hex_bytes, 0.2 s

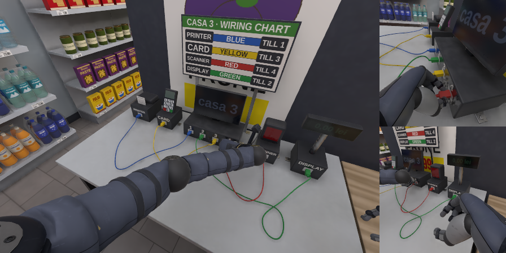R 455 452 154, -61 76 21, 21 -11 97, 15, tips 14 26 124, 15 68 125, 7 43 74, -10 40 66, -21 39 59. L 190 584 555, 25 74 63, 92 2 -39, 1, tips 10 -39 122, 15 -64 126, 7 -45 62, -11 -43 56, -22 -42 51. Base. Head 22 40. Camera 631, 0 64 77, 100 0 0

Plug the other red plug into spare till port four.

800800800800800800D8B800800800800800800800800800800800800800800800800800800800800800FFF800800800800800800800800800800800800800800800800800800800800
